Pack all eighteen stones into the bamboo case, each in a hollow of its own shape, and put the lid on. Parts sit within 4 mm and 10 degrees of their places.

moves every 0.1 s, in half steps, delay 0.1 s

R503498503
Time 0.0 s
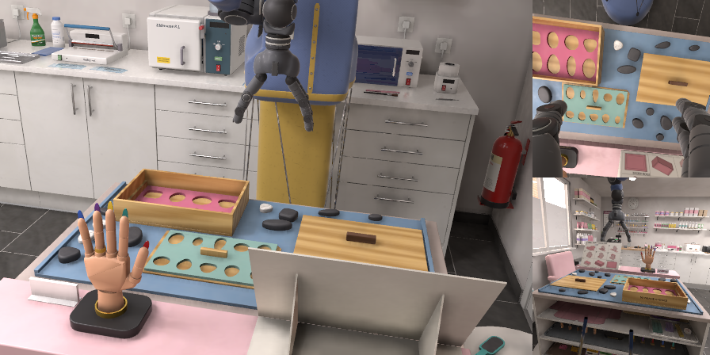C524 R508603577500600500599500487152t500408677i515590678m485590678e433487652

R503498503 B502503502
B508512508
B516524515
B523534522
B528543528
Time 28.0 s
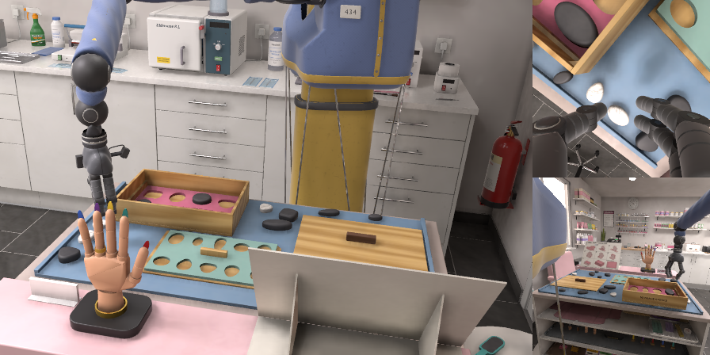C524 R397667568500600501540500408040t500468676i515531678m485530678e397535666

R479508460499538502500
R479510460499538502500
R479510463499540502500
R481508462500540500500
R481508462500538500500e535516445
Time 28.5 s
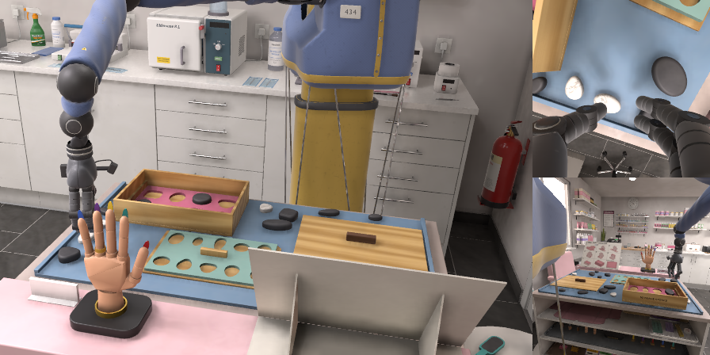C524 R390670557500600501504501400040t500468676i515531678m485530678e403539654

R479510460499538502500
R476510455499536502500
R473512452499532502500
R476510458499520502500
R482508469499508502500
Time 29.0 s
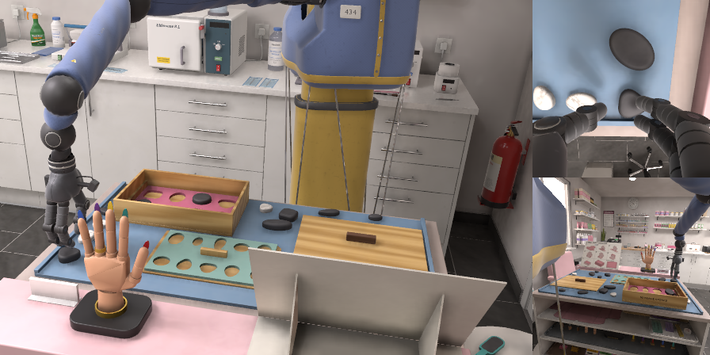C524 R383674544501600501471501404040t500468676i515531678m485530678e413544640

R492500485499502502500
hold
hold
hold
R505502504t500496500i500504500m500504500
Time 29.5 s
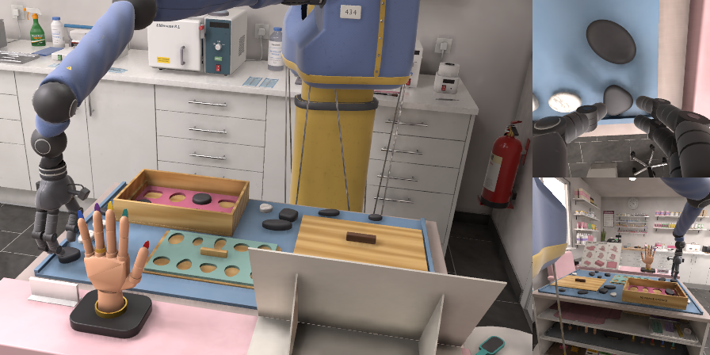C524 R381675541501600500470500405040t500468676i515531678m485530678e415545637

R506510508t500491500i500509500m500509500
R506516508
R505516510m500506500
R505518507
R503518505
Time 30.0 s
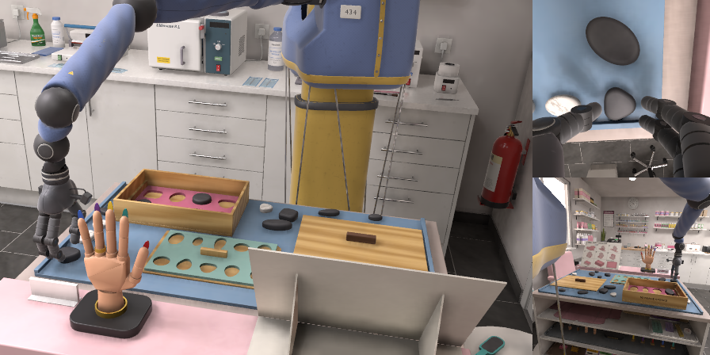C524 R382679542500600500470500405057t500459676i515539678m485539678e415547637

R503514503
R503508503
R503502503
R502498504
hold
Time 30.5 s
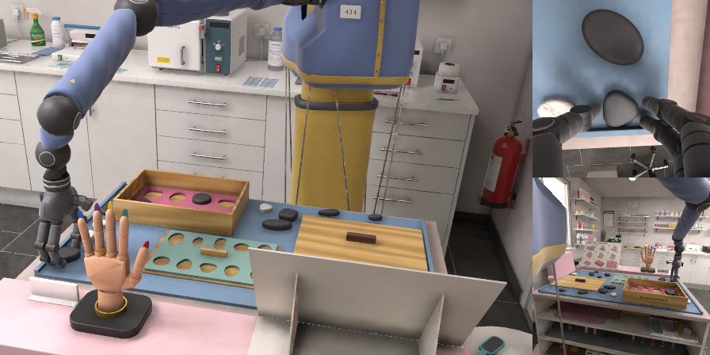C524 R382683542500600500470500405058t500459676i515539678m485539678e416550637

hold
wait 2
Rt500505500i500494500m500495500
hold
Rm500495500
Rt500505500i500494500m500495500
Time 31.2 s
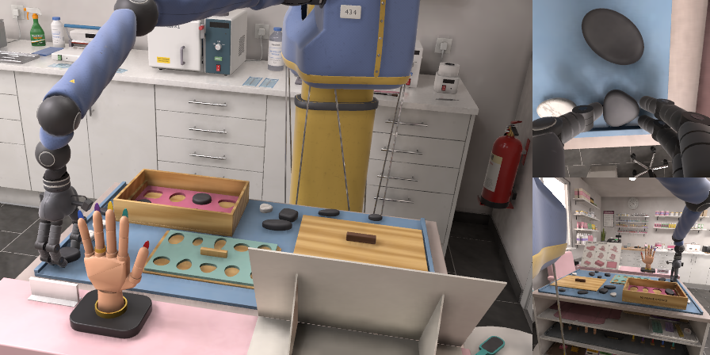C524 R382683542500600500470500405049t500463677i515534678m485535678e416550637

Rt500499500i500494500m500495500
R503496503i500499500m500495500
Rm500495500
Rm500495500
Rm500495500
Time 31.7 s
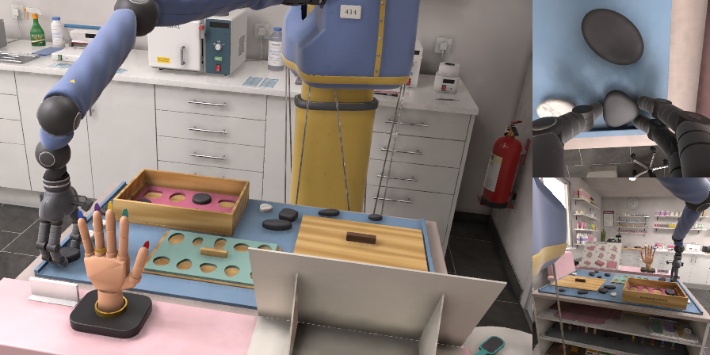C524 R382683542500600500470500405046t500462677i515533679m485528678e416550636

Rt500501500i500498500m500499500
Rt500508498i500493498m500495498
Rt500516496i500487496m500490496
Rt500521494i500484495m500486495
Rt500519495
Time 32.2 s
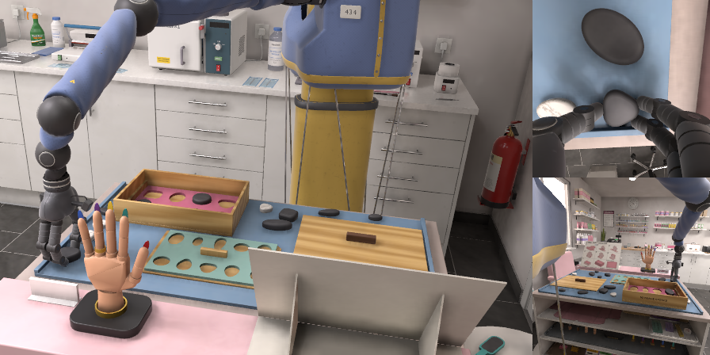C524 R382683542500600500470500405041t500464676i515531678m485525677e416550636

R503488503t500519495i500483496
R505474504m500488497
R511454509
R523436520i500483495e481464518
R537424530500498500500
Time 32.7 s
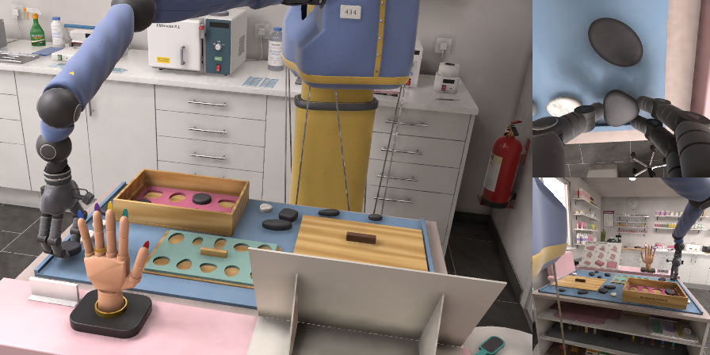C524 R383677543500600500470500405040t500465676i515531678m485525677e414547639

R552418541
R566428550500498500500
R577446557501498498500
R583468563503496500500
R588484564
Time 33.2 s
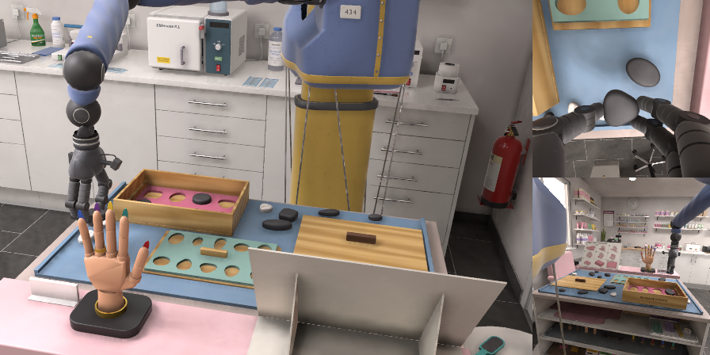C524 R399661555499600499472499404040t500465676i515531678m485525677e402536656

R589494565501496498500e481498537
R591498566e484500534
R591496566503496497500e488502529
R589498568503496497500e490502523
R590496564501496498500
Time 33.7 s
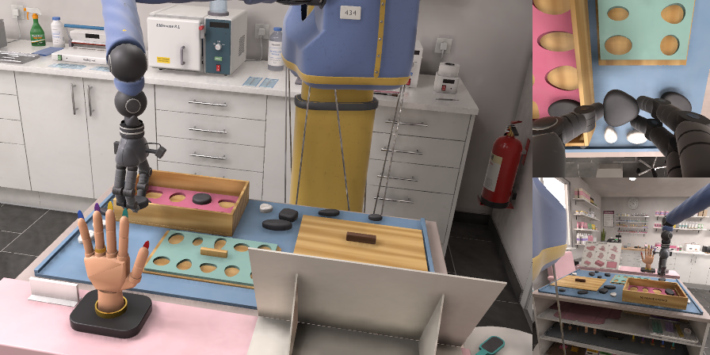C524 R425660574499600500476499403040t500465676i515531678m485525677e395535670

R591498566
R592500568501496498500
R589496565
R589496565501496498500
R589498568
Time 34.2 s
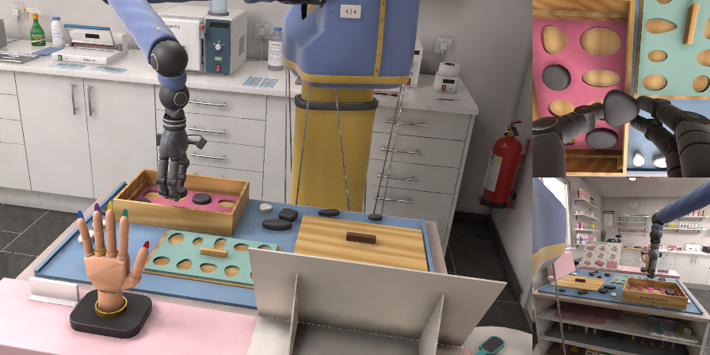C524 R449660591499600499479499402040t500465676i515531678m485525677e394536675

R589502565501498498500e500502497
R589504565501496498500e502502491
R585506561e503506487
R577510557e506504481
R561510546
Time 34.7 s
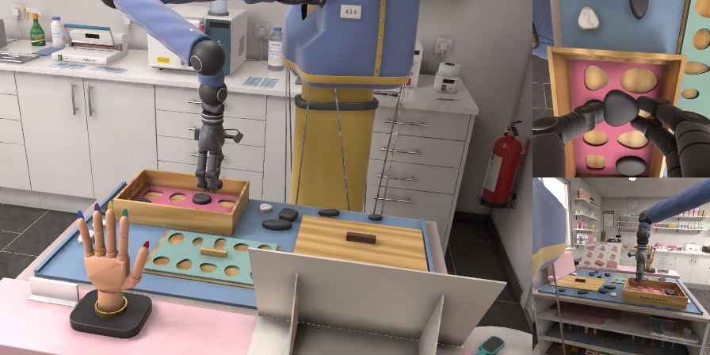C524 R472662608499600500481499402040t500465676i515531678m485525677e395537671

R544506531
R525502520
R511498509
hold
R503496503501500498500
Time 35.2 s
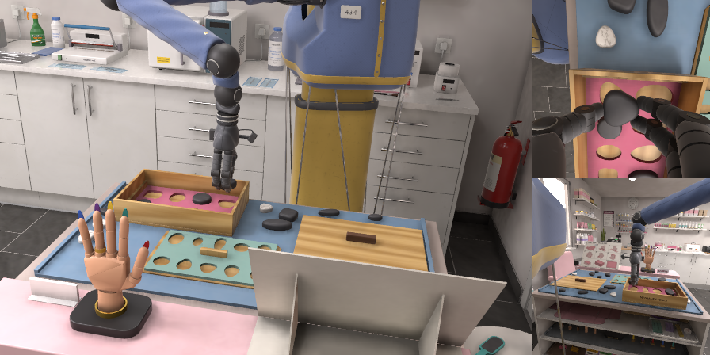C524 R478663612499600500481500402040t500465676i515531678m485525677e396538668

hold
hold
R497506503500504500500
R493518508498506499500
R495536509498506499500
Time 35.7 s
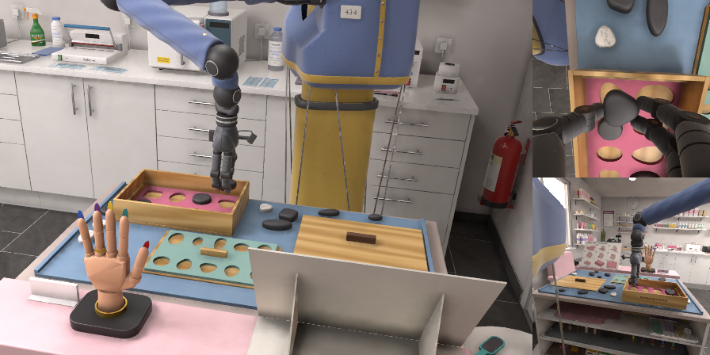C524 R477665612500600500479500402040t500465676i515531678m485525677e396538668

R499550504
R502552501
R503544500
R502530501
R500518503
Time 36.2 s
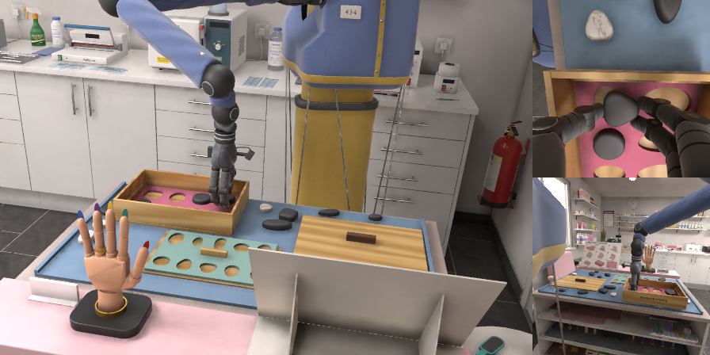C524 R477678612500600500477500403040t500465676i515531678m485525677e397543667

hold
R503498503
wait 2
Rt500514497i500487497m500491498
Rt500505499i500495499m500497499
Rt500499500i500501500m500501500
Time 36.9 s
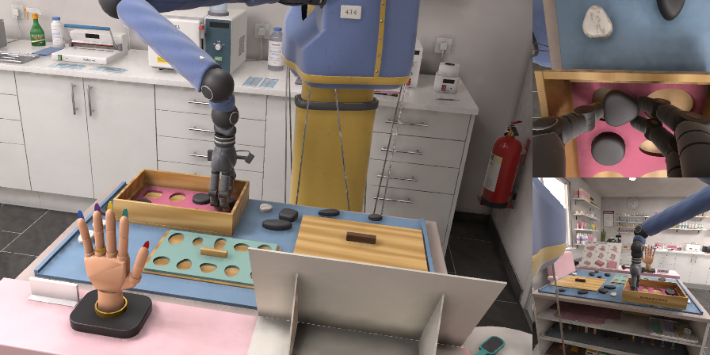C524 R477679613500600500477500403042t500464676i515531678m485525678e398544666

Rt500498500i500502500m500502500
Rt500497500i500503500m500503500
hold
Rm500502500
Rt500501500i500502500m500504500
R502496501503500500500t500502500m500507500
R500490500515500498500m500507500e509490478
R501482496527500494500
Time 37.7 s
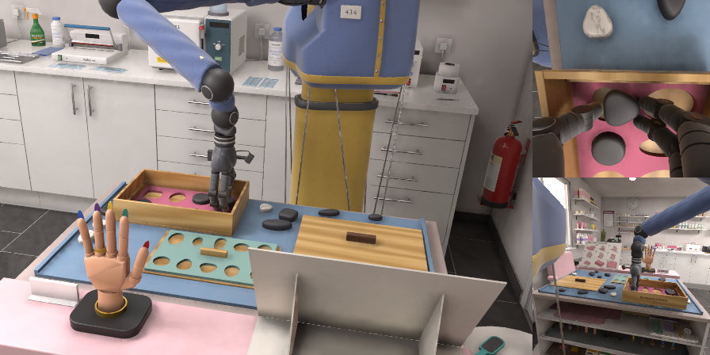C524 R477679613501600501477501403049t500462676i515535678m485531678e398544666

R501478493534500492500
R501480493534500492500
R503486497522500496500
hold
hold
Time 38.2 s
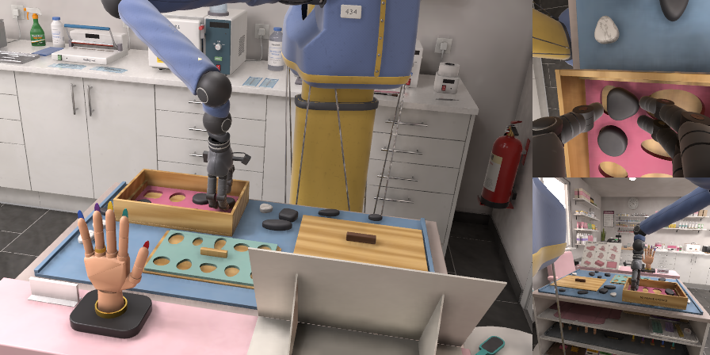C524 R476676611507597525478526406050t500463676i515536678m485535678e402542656

hold
R502496507t500502500i500498499m500498500
R503498508t500504500i500496499m500497500
R505498512t500502500i500498499m500498500
R505498518t500504499i500496499m500498499
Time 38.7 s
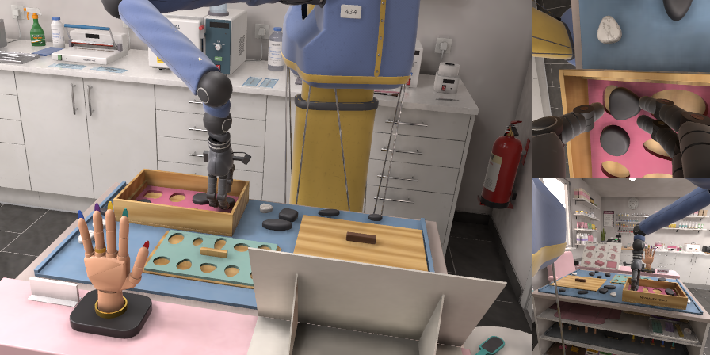C524 R477675612506596526478527406048t500464676i515534678m485534678e403542656

R506498521t500499500i500500501m500500501
R506498521
R505496518i500501501m500501501
R505496512
R503498508
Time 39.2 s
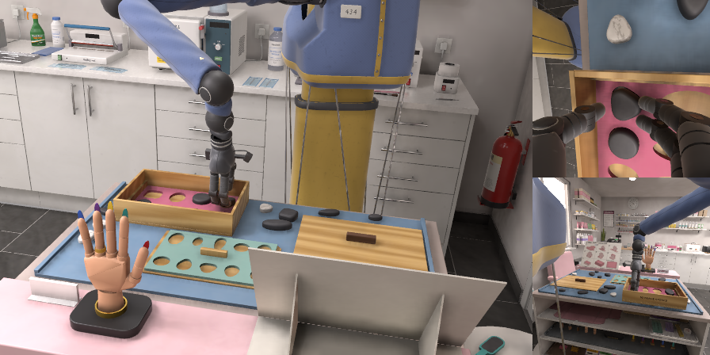C524 R478675617506596526478526406047t500465676i515535679m485534678e401543658

hold
Ri500498499
hold
R502494501t500498500i500499499m500502499
R502482501m500502500
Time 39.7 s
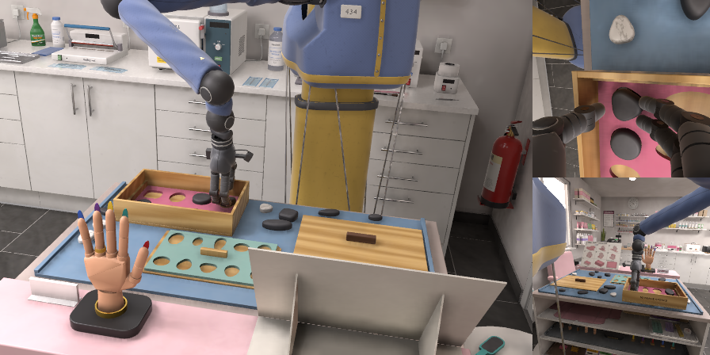C524 R478676618506596526478527406047t500465676i515535678m485534678e401543658

R502468501
R506450500
R511438494497500500500i500501500
R520450483492496503500e500480497
R532472470485492505500
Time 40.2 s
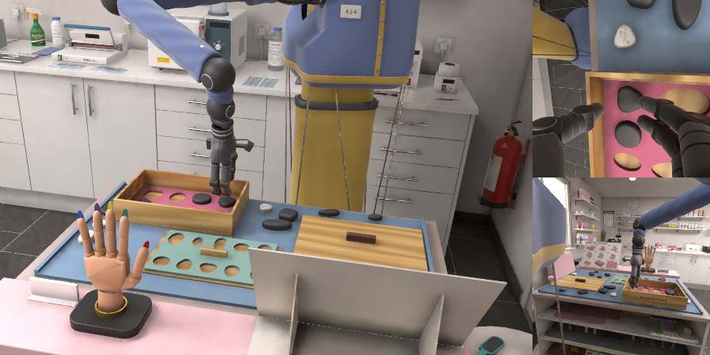C524 R479665616506597524478524406050t500463676i515535678m485535678e400539660

R542486455479486506500
R548494449476478503500
R549496450476472503500
R545496455477470501500
R545498455484466500500e520496465
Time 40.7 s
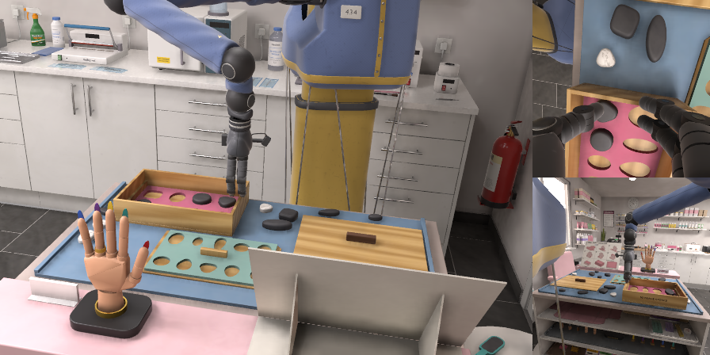C524 R490663603500600505496505400050t500463676i515535678m485536678e405539650

R544500453493464499500e530500454
R545500449497462500500e535504448
R545502452500462500500e538504448
R544502450498464499500e537502452
R544502450498462499500e535498454
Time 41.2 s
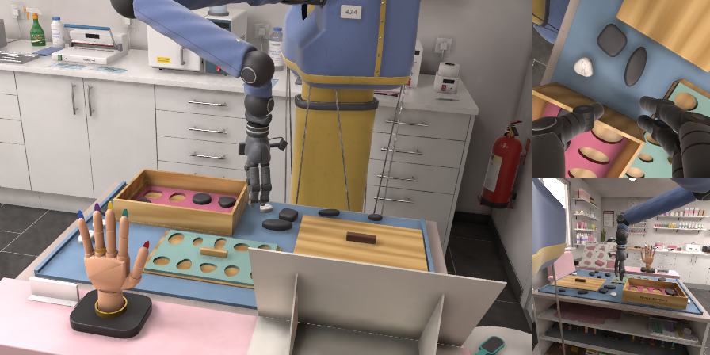C524 R501663589500600501530501405050t500463676i515535678m485536678e416538636

R545504452498462499500
R545502452499462502500
R544504453499462502500
R545504452500464500500
R545504452498464499500
